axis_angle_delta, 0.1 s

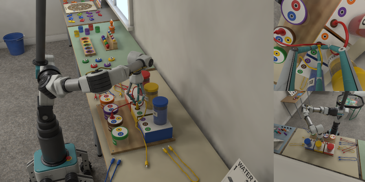R 562 -220 152, 0 0 -100, 100 7 1, 13, tips 0 -14 199, 11 6 198, -12 6 199. Base. Camera 163 -1726 1224, 22 81 -54, 96 -28 -3

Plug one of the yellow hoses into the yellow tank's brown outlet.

position: 0.0 0.1 4.2; rotation: -0.39 0.92 0.08 0.1; gripper: 4.9; thumb: 0.0 -1.8 0.1; index: 1.6 1.0 0.1; middle: -2.0 1.2 0.0
base: 0.0 0.0 0.0
